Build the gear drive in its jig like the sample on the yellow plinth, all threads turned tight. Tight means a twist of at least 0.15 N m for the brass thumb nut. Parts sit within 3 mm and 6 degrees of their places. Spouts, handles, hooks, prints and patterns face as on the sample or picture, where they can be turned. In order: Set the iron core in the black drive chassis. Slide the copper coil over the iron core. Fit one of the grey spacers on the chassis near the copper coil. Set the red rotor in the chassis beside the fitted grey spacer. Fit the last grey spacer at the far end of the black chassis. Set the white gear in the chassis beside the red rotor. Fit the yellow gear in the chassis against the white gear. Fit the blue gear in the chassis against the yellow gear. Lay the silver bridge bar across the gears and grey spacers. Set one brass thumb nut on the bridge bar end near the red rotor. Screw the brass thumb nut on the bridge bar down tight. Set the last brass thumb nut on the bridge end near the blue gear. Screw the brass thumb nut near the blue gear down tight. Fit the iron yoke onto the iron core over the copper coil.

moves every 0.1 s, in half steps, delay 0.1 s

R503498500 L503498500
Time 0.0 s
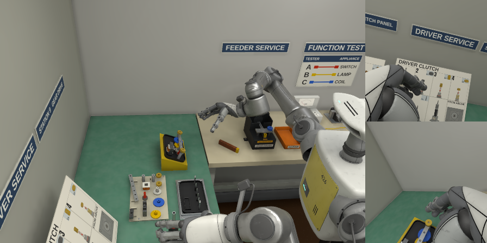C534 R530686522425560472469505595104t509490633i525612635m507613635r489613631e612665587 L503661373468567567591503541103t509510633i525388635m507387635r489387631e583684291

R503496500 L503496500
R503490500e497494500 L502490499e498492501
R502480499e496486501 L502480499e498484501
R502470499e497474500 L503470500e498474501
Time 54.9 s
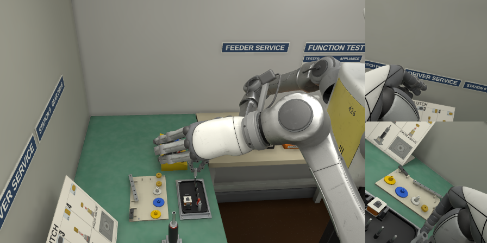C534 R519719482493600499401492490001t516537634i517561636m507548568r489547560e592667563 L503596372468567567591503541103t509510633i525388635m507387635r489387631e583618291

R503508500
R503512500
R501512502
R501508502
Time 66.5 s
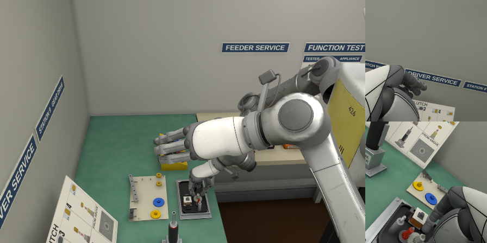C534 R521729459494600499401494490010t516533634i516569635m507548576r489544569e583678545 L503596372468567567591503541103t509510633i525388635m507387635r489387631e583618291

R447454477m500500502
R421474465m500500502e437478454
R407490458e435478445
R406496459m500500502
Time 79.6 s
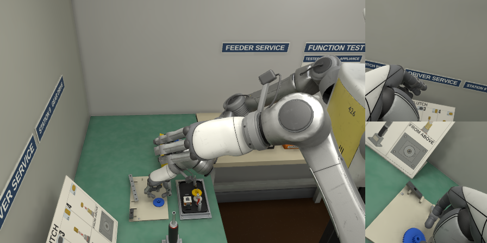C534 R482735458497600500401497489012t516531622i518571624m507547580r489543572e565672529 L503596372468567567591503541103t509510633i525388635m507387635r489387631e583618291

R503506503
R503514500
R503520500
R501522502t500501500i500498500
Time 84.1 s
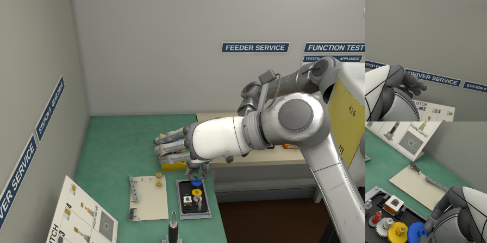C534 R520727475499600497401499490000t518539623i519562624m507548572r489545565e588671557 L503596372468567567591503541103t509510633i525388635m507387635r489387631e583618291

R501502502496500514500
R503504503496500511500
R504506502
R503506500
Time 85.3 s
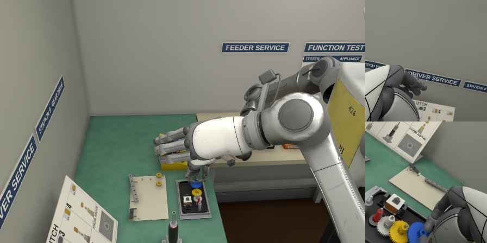C534 R519730475493600495401492490000t518539623i519562624m507548573r489545565e593674557 L503596372468567567591503541103t509510633i525388635m507387635r489387631e583618291

Rt499503499
R503500500t499503499
R503508500t499503499
R503514500t499503499
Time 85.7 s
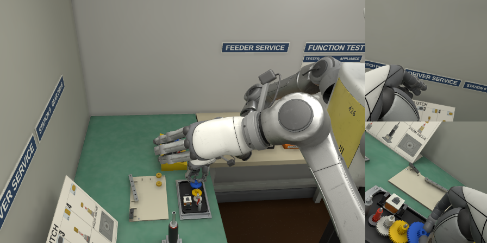C534 R519730475493600495401492490000t518539623i519562624m507548573r489545565e593674557 L503596372468567567591503541103t509510633i525388635m507387635r489387631e583618291

R501516502t499503499
R501512502t499502499i500498499
R501506502t500501500i500499500
Rt500499500i500501500
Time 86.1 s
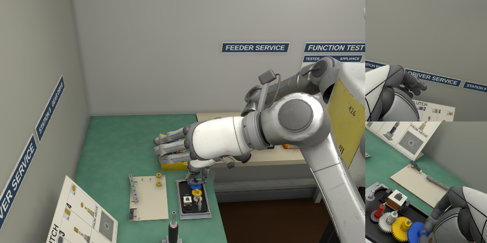C534 R519734475493600495401492490000t518539622i519562624m507548573r489545565e594675556 L503596372468567567591503541103t509510633i525388635m507387635r489387631e583618291

hold
Rt500498500i500501500
Ri500501500
Rt499496500i499503500
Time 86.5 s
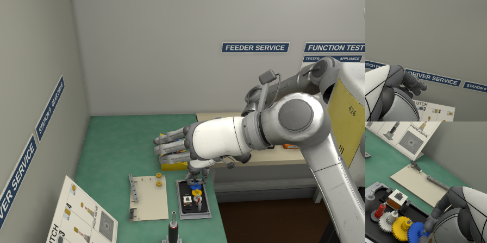C534 R519734475493600495401492490001t518538622i519564624m507548573r489545565e594675556 L503596372468567567591503541103t509510633i525388635m507387635r489387631e583618291

Rt499492500i499508499m500500502r500500502
Rt499491500i499508499m500499504r500499504
Rt499493500i499505500r500499505
Ri500500501m500500504
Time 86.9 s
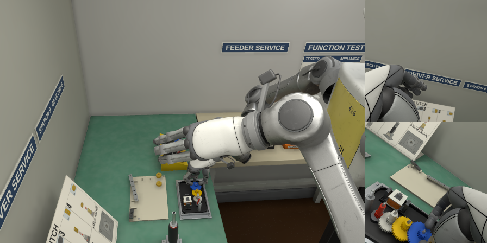C534 R519734475493600495401492490013t516530622i518571623m507547577r489544569e594675556 L503596372468567567591503541103t509510633i525388635m507387635r489387631e583618291

R503488500m500500503r500500502
R503476500t500501500i500498499
R501456502t501506499i501496498m500500498r500500498e483480511
R501444502m500500496r500500497e479472512
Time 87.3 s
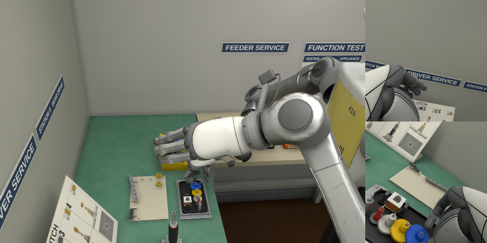C534 R520729475493600495401492490011t516530622i518569623m507547579r489544570e592673557 L503596372468567567591503541103t509510633i525388635m507387635r489387631e583618291

R501448502t500501501i500501501m500500502r500500501e482476510
R501464502m500500502r500500503e488484505
R503482500m499500503e491494502
Re494498500
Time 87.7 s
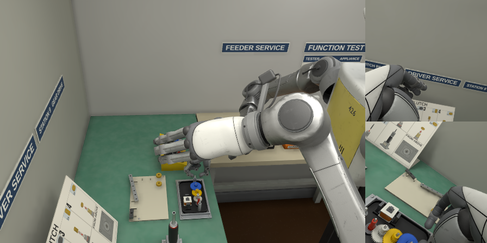C534 R519721475493600495401492490010t517532623i518570624m507547579r489543571e590670559 L503596372468567567591503541103t509510633i525388635m507387635r489387631e583618291

hold
hold
Ri500501501m500500501
Rt498493506i499511508m500498510
Rt495478512i501525512m499511534
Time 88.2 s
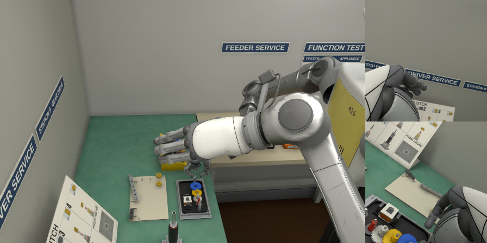C534 R520721475493600495401492490013t516530624i518573627m506546583r489544571e590670559 L503596372468567567591503541103t509510633i525388635m507387635r489387631e583618291

Rt493465510i504535509m498542550
Rt495470505i507528503m499564542
Rt497480499i506515499m501553520
Ri504506499m502528503
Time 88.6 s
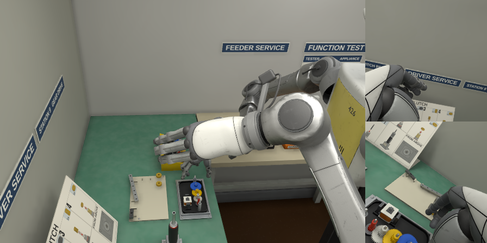C534 R520721475493600495401492490096t509494634i524611635m505603636r489544571e590670559 L503596372468567567591503541103t509510633i525388635m507387635r489387631e583618291

Rt499495498m502509499
Rt500498499
R494498502t500502500i500499500m500496500
R480498501t501507501i500494500m500492500
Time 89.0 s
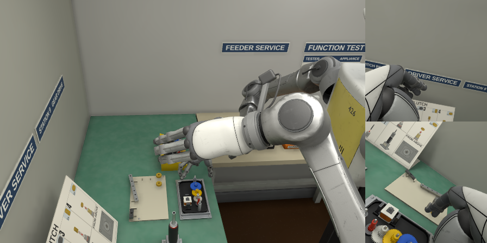C534 R519721475493600495401492490103t509491633i525610636m507611635r489544571e590670559 L503596372468567567591503541103t509510633i525388635m507387635r489387631e583618291

R463498500500496500500t501510501i500492500m500489500
R450498500500494500500t502511500i500493499m500489500
R442498499500494500500t502510500i500493499m500489500
R439498502503496500500t502510500i500491500m500489500e460482484
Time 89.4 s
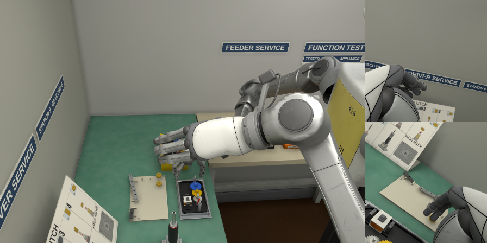C534 R509721475493600495401493486078t511504634i525600635m507597635r489544571e584668557 L503596372468567567591503541103t509510633i525388635m507387635r489387631e583618291

R439498502503496500500t502510500i500490500m500489500e457478484
R440498501500494500500t502511500i500489500m500489500
R439498499500494500500t502510500i500489500m500489500
R439498499501494502500t502510500i500489500m500489500
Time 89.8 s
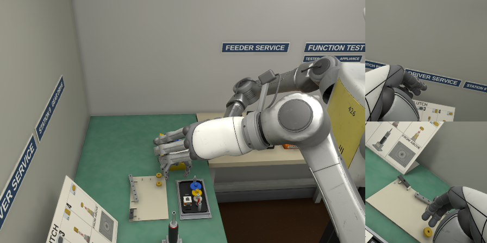C534 R496721475494600496402494482051t513517634i525586635m507583635r489544571e576664553 L503596372468567567591503541103t509510633i525388635m507387635r489387631e583618291

R440496501501494502500t501509500i500490500m500489500
R440498501500494500500t501509500i500489500m500495500
R439498502500494500500t501507500i500495500m500496500
R439496502501494502500t500502500i500495500e460480471
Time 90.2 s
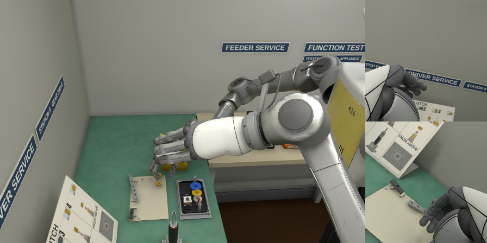C534 R483721475495600497403495478030t515527634i525574636m507573635r489544571e569661548 L503596372468567567591503541103t509510633i525388635m507387635r489387631e583618291

R440496501501496502500i500499500m500499500e460480468
R439498499501496502500t500503499i500496499m500498499r500500499
R440500501502494499500t500501500i500499500m500499500r499500500
R440500501502494499500r499500500
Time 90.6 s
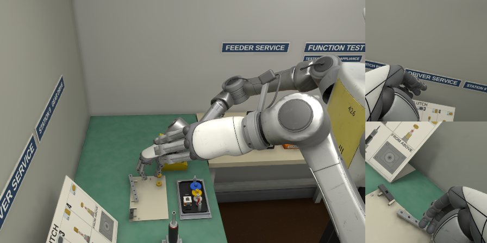C534 R468722475496600498404496473025t515529634i525571635m507571635r489544571e561657542 L503596372468567567591503541103t509510633i525388635m507387635r489387631e583618291

R436506502501494502500t500504500i500498500m500498500r500500499
R431518498501494502500t500500501i501500500m500501500r501500500
R443530501501496502500i500501500m500501500
R470542502501498502500t500499500r500500501
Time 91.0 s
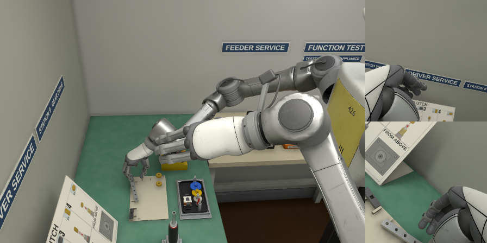C534 R456725474496600498405496470025t515530635i526571635m507571635r489544571e554655531 L503596372468567567591503541103t509510633i525388635m507387635r489387631e583618291

R494542502
R504528502
R504512502
hold
